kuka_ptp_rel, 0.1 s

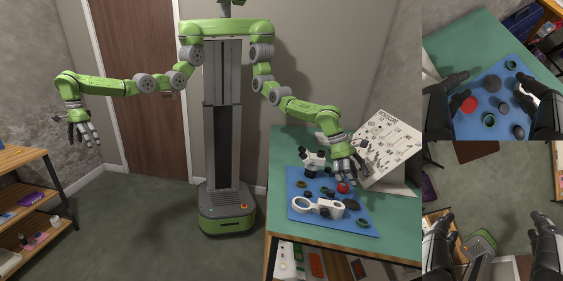R joints 58 44 36 24 144 125 -155, 432 -698 996, 15 2 -99, -58 -81 -10, 126, tips 18 -74 147, 18 74 147, -18 74 147, -18 -74 147. L joints 12 15 48 29 150 70 -90, 714 376 889, 50 28 -82, 48 -88 0, 78, tips 18 47 147, 18 -47 147, -18 -47 147, -18 47 147. Torso joints 739. Base. Camera 1267 -218 1348, -90 9 -42, 11 99 -3

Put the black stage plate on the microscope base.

L: PTP_REL {A1 -0.06, A2 0.49, A3 -0.49, A4 -0.31, A5 0.03, A6 -0.36, A7 0.26}
L: GRIP(77.9)
